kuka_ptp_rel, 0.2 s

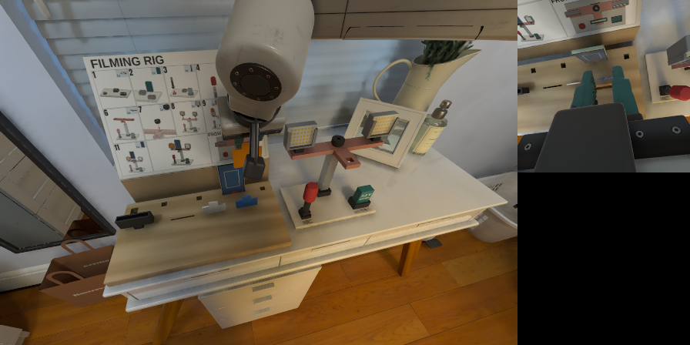R joints 25 108 -89 101 -104 70 -115, 852 247 1028, 56 17 -81, 30 -96 0, 23. Torso joints 331. Base. Head 4 44. Camera 524 201 1255, 71 5 -70, 7 -100 0

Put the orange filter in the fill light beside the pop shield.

PTP_REL {A1 5.95, A2 0.68, A3 3.31, A4 0.38, A5 3.15, A6 0.11, A7 -5.69}
GRIP(0.1)
SET_torso({t1 -1.9})
